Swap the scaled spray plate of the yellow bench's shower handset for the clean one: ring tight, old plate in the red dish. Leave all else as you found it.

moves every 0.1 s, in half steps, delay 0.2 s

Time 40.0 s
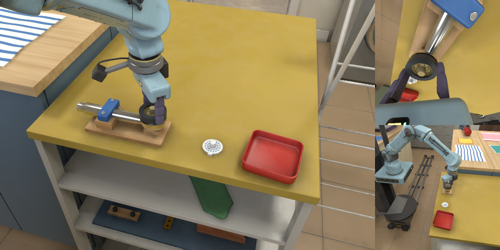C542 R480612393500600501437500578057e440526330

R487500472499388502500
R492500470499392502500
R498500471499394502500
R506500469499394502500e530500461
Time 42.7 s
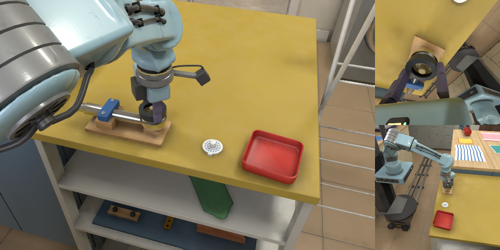C542 R487610380500600500540500408057e464533306

R487482560498502499500
R480492584498502499500
R477500591
R480520585501502498500
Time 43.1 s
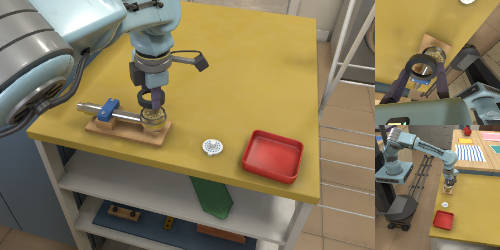C542 R485605389500600500539500408057e460536316

R482542571
R489562541e504552537
R497572516
R502564501
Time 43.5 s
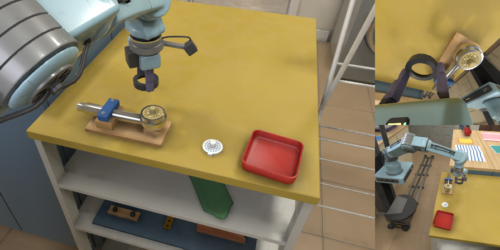C542 R480611406500600500538500407057e458546330

R500550500
R500534500
R500522500
hold
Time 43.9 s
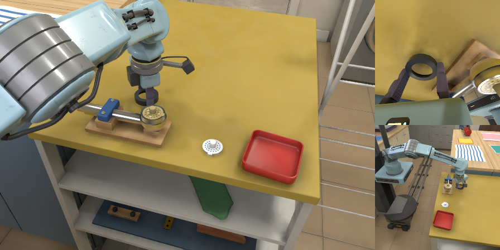C542 R480623407500600500538500407057e460552331

R500504500
hold
hold
R502502496500500500512
R503498495
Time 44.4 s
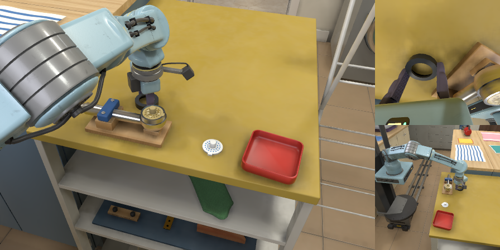C542 R480625407500600500538500407057e460552331

R503486495
R501470498
R503448499501500494500
R503428499504500486496
